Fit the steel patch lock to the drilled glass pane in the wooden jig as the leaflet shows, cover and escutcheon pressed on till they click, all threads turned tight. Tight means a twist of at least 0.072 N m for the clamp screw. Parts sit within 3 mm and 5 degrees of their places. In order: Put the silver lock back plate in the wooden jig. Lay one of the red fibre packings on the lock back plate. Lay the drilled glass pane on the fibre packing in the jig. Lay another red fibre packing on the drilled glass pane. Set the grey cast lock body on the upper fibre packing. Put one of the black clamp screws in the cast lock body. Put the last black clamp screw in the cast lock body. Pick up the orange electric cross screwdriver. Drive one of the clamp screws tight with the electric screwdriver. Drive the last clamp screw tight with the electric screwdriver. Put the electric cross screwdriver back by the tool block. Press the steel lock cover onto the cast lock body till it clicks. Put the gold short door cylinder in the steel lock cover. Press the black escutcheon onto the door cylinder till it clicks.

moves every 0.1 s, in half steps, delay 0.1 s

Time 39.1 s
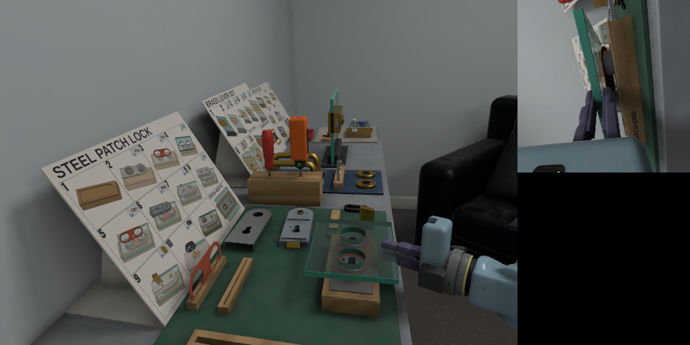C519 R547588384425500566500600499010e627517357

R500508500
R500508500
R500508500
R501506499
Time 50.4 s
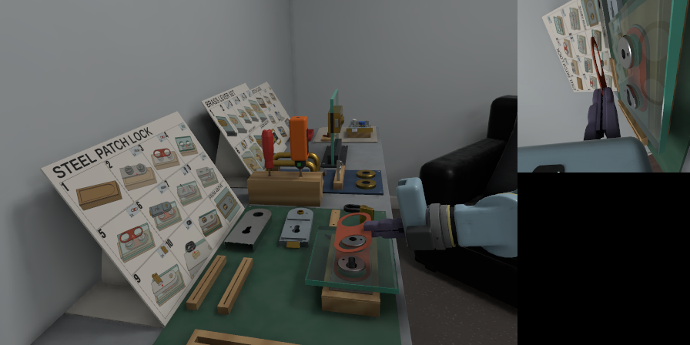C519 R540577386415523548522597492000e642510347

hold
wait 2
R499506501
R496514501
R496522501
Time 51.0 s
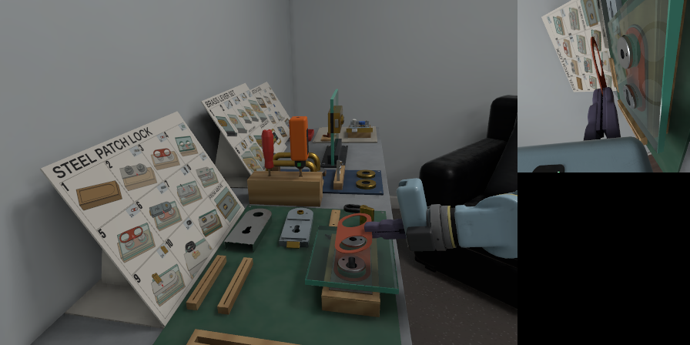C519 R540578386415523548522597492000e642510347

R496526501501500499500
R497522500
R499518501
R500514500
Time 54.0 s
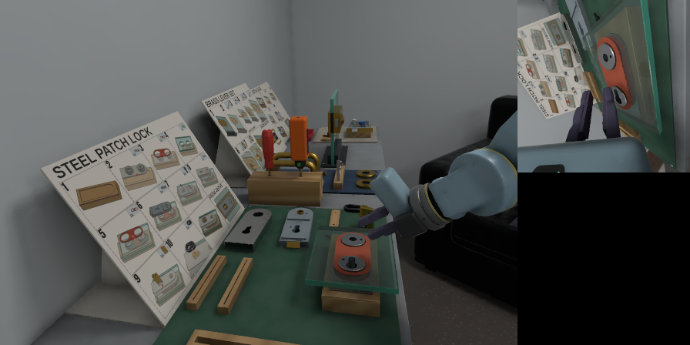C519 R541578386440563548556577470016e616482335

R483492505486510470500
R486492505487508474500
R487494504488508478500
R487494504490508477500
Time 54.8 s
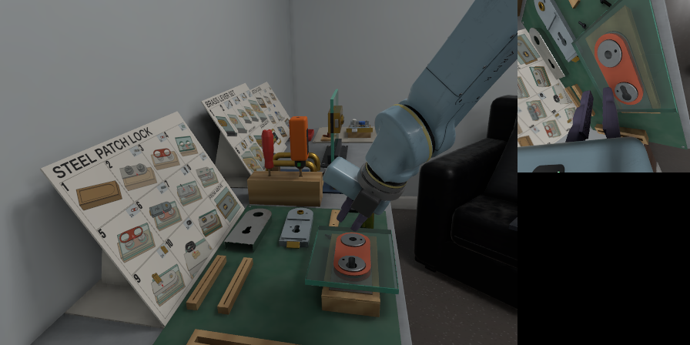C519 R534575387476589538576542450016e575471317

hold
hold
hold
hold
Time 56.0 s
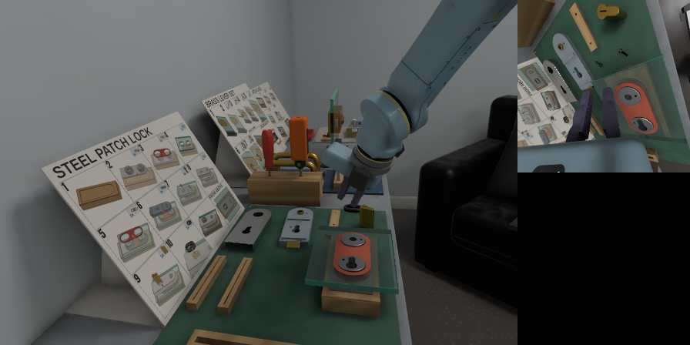C519 R540575409479590538576539448016e578471337

hold
hold
hold
hold
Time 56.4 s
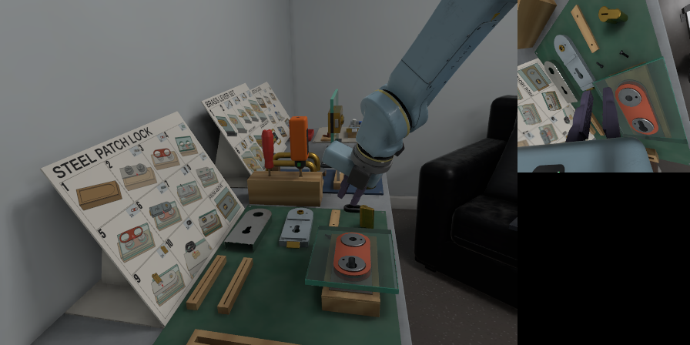C519 R540575409479590538576539449016e579471338

hold
R492506510497496494540
R483514523496490487540
R469524541491482478540
R457532554487474471540
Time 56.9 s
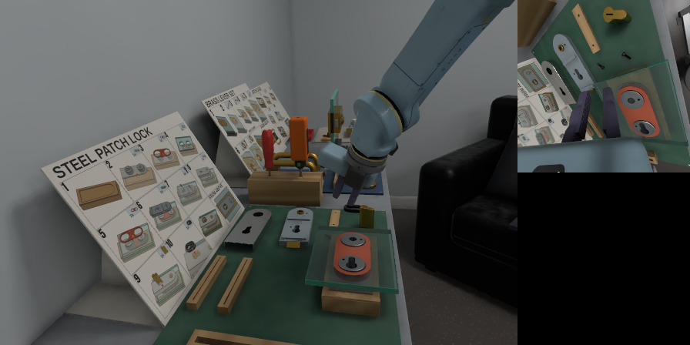C519 R538576412482591536580535451025e576473340

R451536560486470467535
R453534556486472470500
R466524543490480477500
R477516529492486485500
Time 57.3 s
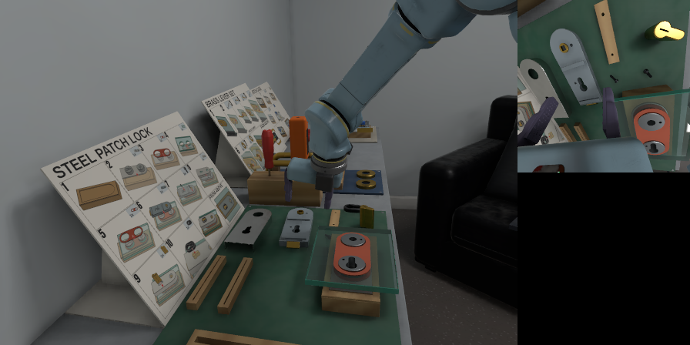C519 R529584424498597524594510467072e565486353

R486508515495490491500
R494506511497494494500
hold
R499500501
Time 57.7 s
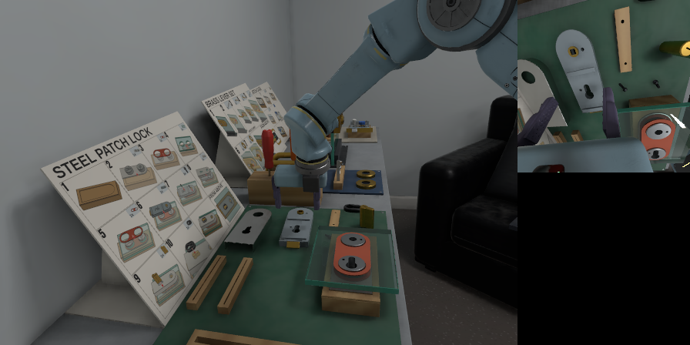C519 R525586428505598520597501474072e560493358

R499498501500500500500
R499500501
hold
hold
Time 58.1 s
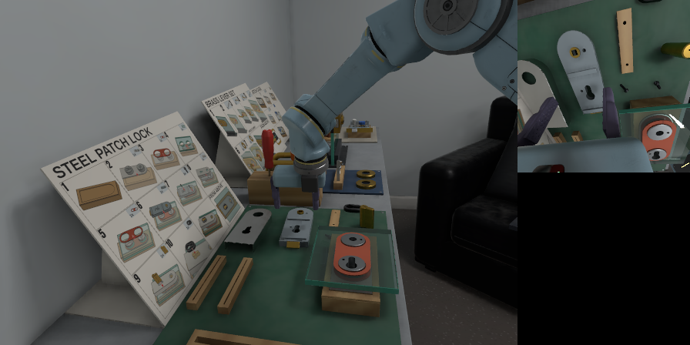C519 R525586428505598520597500475072e560494358

R500512503
R500526503
R500542506
R500550506
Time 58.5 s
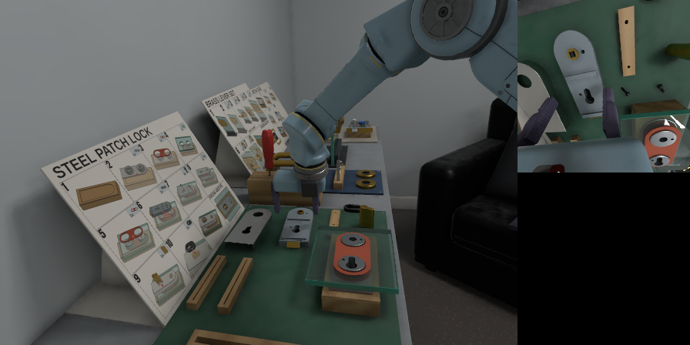C519 R525590429505598520597500475072e560495359

R498544507
R497532505
R496516504
R496508501
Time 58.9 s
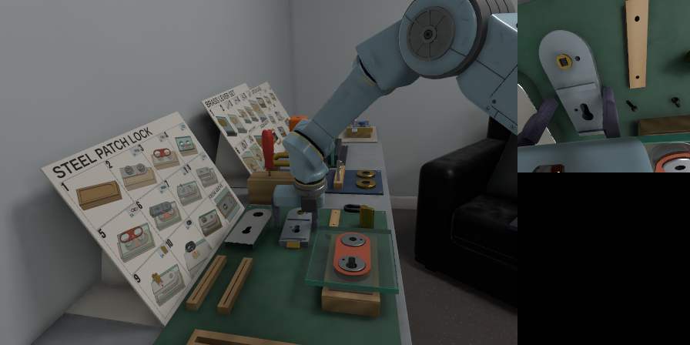C519 R524599430505598520597500475072e558500363

R497502500
hold
hold
R499500501500500500460
R499500501500500500460
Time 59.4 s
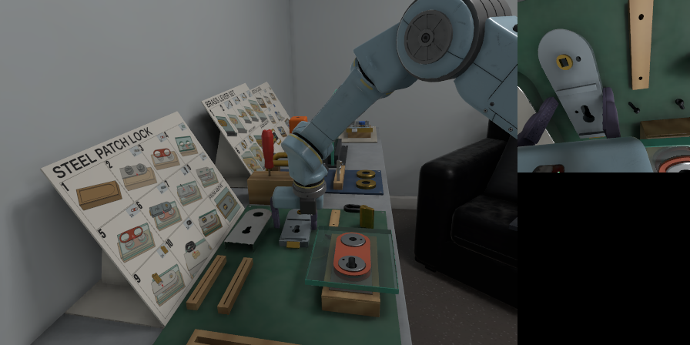C519 R524599430505598520597500475072e557501363

R500500500500500500460
R500500500500500500460
R500500500500500500490
R500500500500500500490
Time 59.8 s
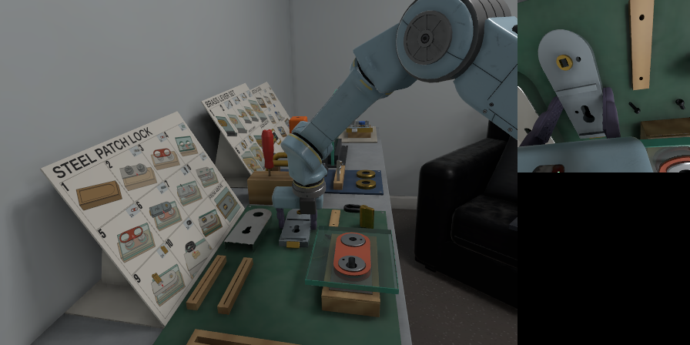C519 R524599430505598520597500475060e557501363

R499496499500500500490
R500488497
R500468492
R504446480
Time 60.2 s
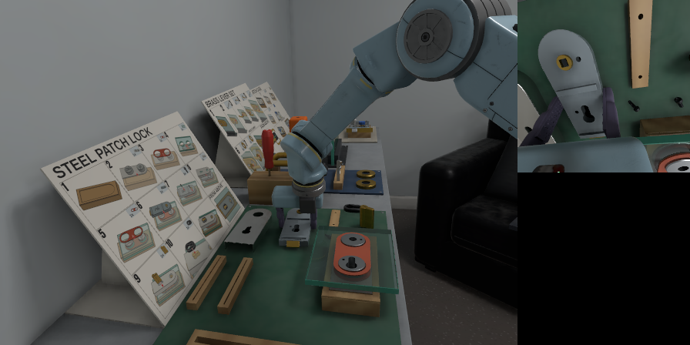C519 R524598430506598520597500475060e557501363

R505428463
R507420448500502500500e512436444
R509424433
R510432418500502500500
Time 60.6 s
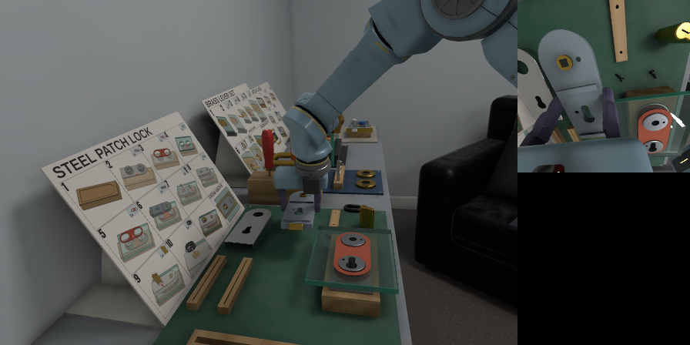C519 R525583421506598520597500474060e560490354

R513448410
R515464403499504501500
R514486404
R512506411500502500500
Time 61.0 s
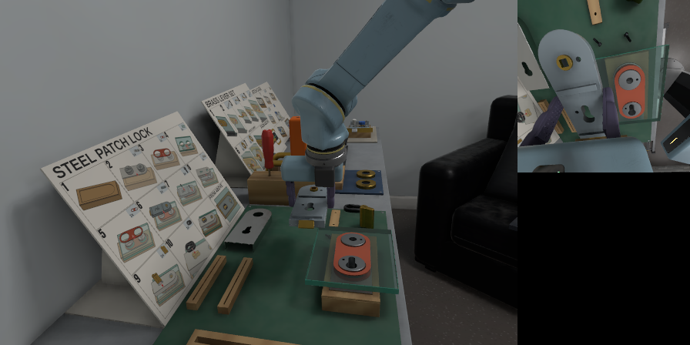C519 R528573401506598520596500472060e565476339

R509520430500502500500
R507522454
R504516472
R502510482
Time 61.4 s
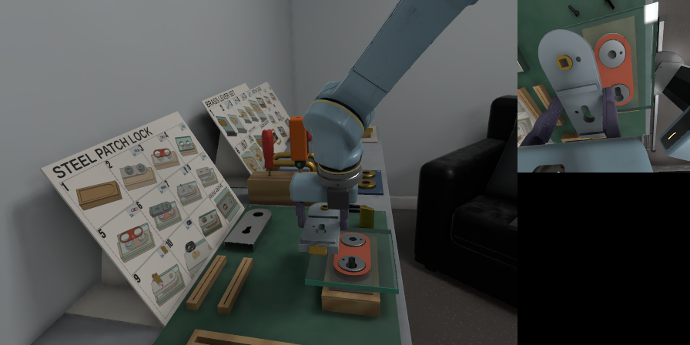C519 R530577388506598520596500471060e566472331

R502504490
R500502494
hold
hold
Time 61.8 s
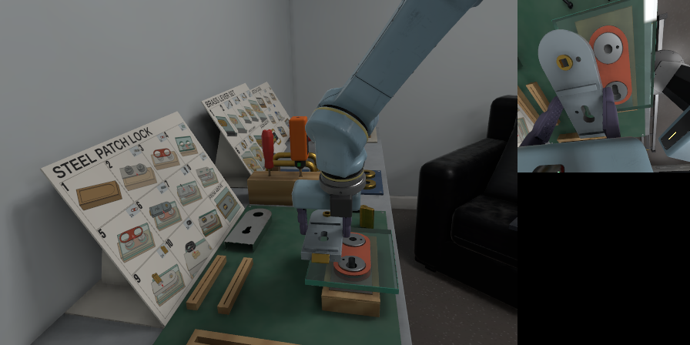C519 R530579386506598519596500471060e566471330

R500498500
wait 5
R507502496
R516506494501502501500
R527510492
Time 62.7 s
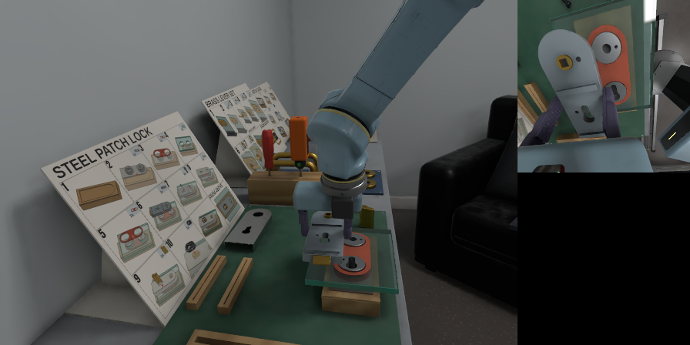C519 R531580385506598520596500471060e566471330

R536514489
R539518489
R535518491500500503500
R522516494
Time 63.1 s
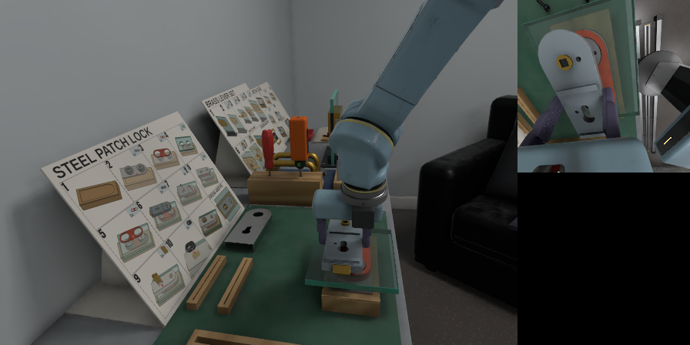C519 R539583383506598520595500470060e568470330

R511514498
R504514499
R501510499
R499506499
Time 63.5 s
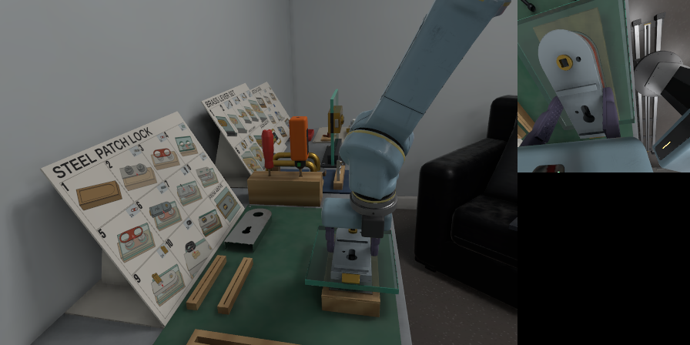C519 R541587383505598520595501470060e568471331

R500504500
R500502500
hold
hold
R500498500
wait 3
R500500500500500500512
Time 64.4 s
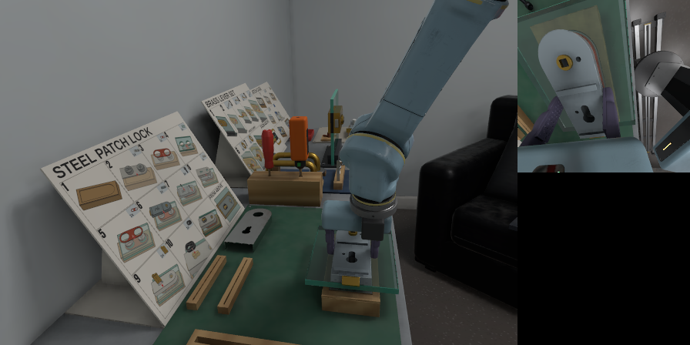C519 R541588383505598520595501470060e567472332

hold
hold
hold
hold
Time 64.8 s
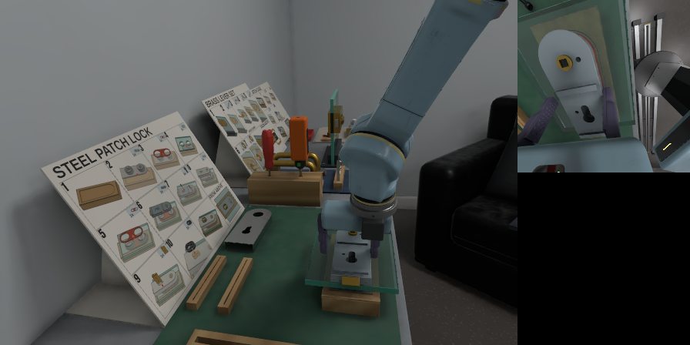C519 R541588383505598520595501470072e567472332

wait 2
R501498499
R503486497
R503472497
R503458500
R501448501
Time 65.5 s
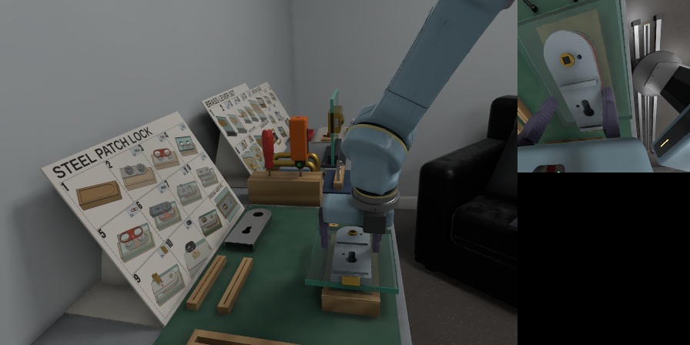C519 R542583382505598520595501470072e569470330

R500444500
R500444500500502500500
R501450504499510501500
R501458510497520503500
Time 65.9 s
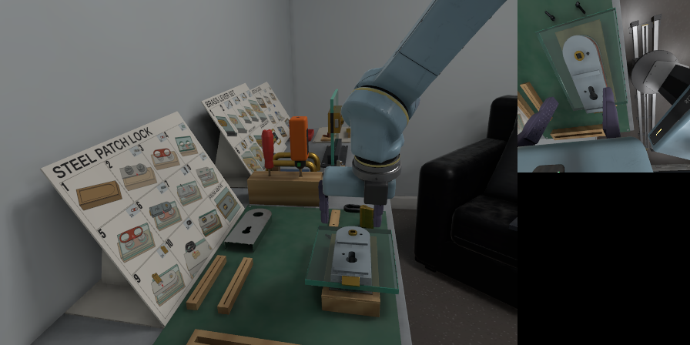C519 R542571382505598520595501469072e575466324

R500474518494538505500
R500486527491556508500
R502496533488568508500
R501502534488574505500
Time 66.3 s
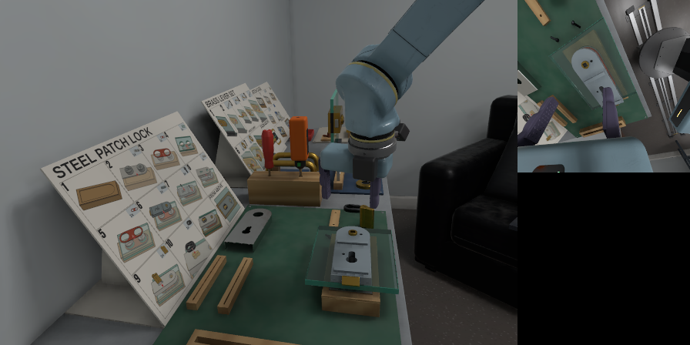C519 R542566387506599513579503439072e576466325

R501506534488578505500
R501510534490578504500
R502516536490578501500
R499520535490576498500
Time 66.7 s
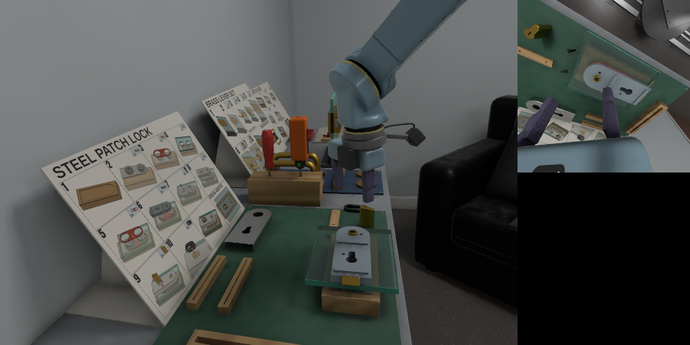C519 R543568395507600500531498405072e571470332

R499522535490576495500e461536538
R502522536489576494500e461538538
R502524536489574491500
R502526536489576488500
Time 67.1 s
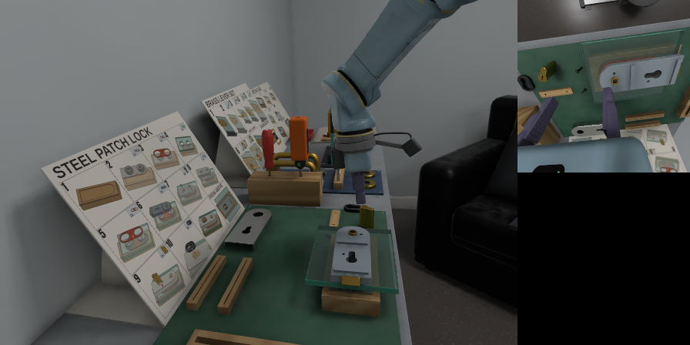C519 R543573402507599488474491404072e564478341

R499530535489576485500
R499534535491574484500
R502538536491574484500
R502540533491570481500
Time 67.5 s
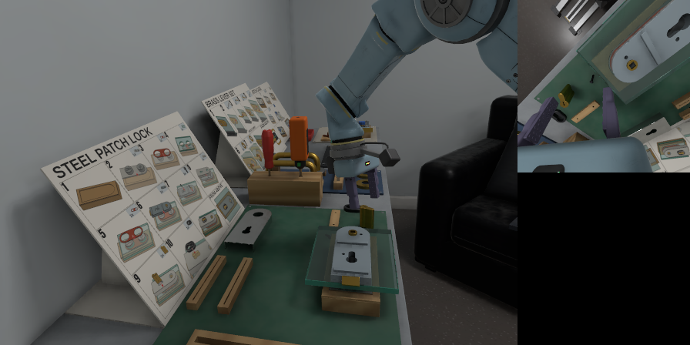C519 R543581411508596475419491441072e555492353

R503534527492556483500
R499524520495542488500
R501514513496526493500
R501508507497514494500
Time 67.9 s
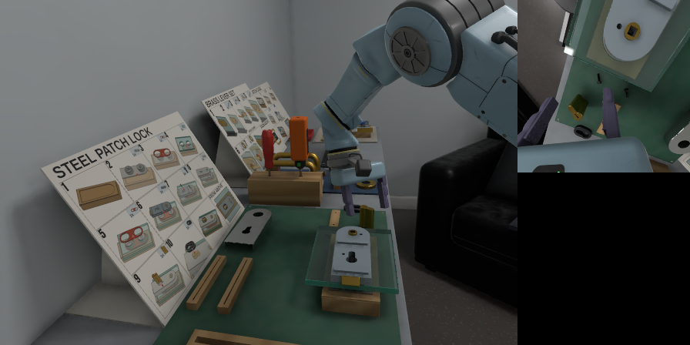C519 R543586416508594468404499472072e552501359

R501504504500506497500
R500502503500502500500
R500502500500502500500
hold
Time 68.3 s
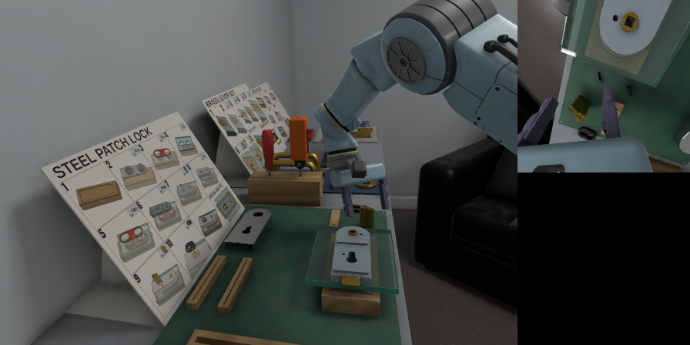C519 R543587416508594467403500475072e551502360

R500498500
hold
hold
hold
R501510499500500500460
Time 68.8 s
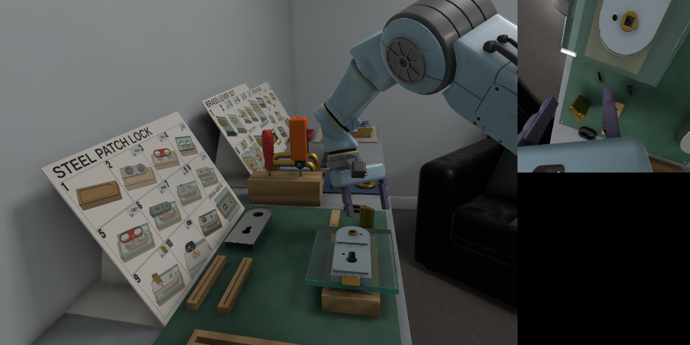C519 R543587416508594467403500475072e551502360

R502524496500502500460
R503538495500504500460
R503544495499504499460
R503542495499502499467e488520505
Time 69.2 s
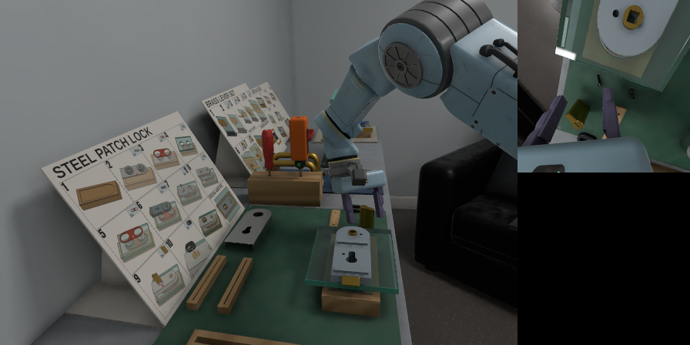C519 R544592416508594467403500477051e550504361

R504532496e489516502
R504518496
R504510499
hold
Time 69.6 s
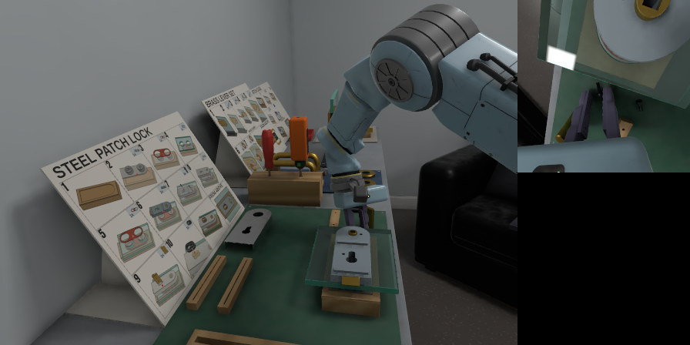C519 R545599415508594467403500477018e549507362

hold
hold
R501500501500500500483
hold
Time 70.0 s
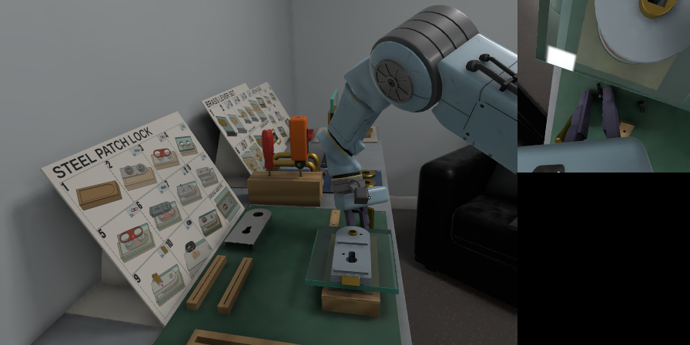C519 R545599415508594467403501477017e549508362

R500500500
hold
hold
hold
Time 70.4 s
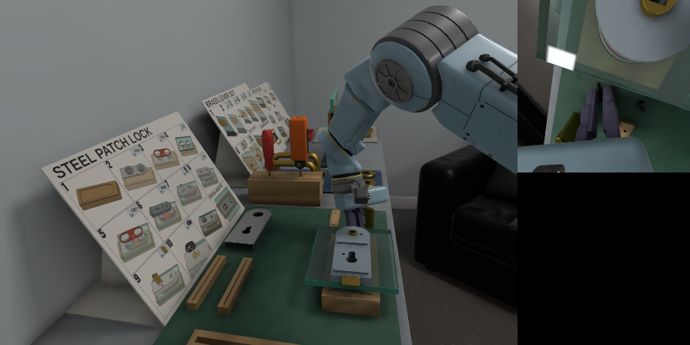C519 R545599415508594467403501477008e549508362

R500494500
R500486500
R500468500501500501500
R500444497503500500500
